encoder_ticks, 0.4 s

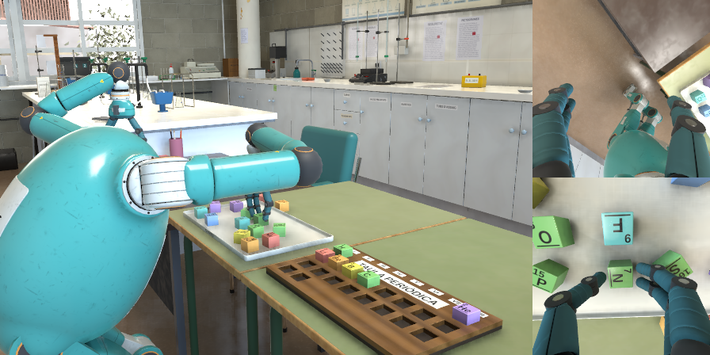R joints 118 37 -67 97 90 -97 -2, 480 23 799, 0 0 -100, 5 100 0, 41, tips 0 -30 146, 12 28 147, -12 29 147. L joints 128 146 -61 127 -56 115 -28, 221 462 979, -1 1 -100, 69 -72 -1, 126, tips 0 75 145, 12 -74 147, -12 -74 147. Torso joints 299. Base. Camera -267 -1229 1251, 51 83 -23, 85 -53 -2
3386,2472,1280,3147,3069,946,2021,41,0,-30,146,12,28,147,-12,29,147,3500,3713,1352,3491,1409,3362,1725,126,0,75,145,12,-74,147,-12,-74,147,299,0,0,2048

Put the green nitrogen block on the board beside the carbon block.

3381,2471,1277,3148,3063,951,2022,16,0,-22,145,12,21,146,-12,21,146,3500,3712,1352,3491,1409,3362,1725,126,0,75,145,12,-74,147,-12,-74,147,299,0,0,2048
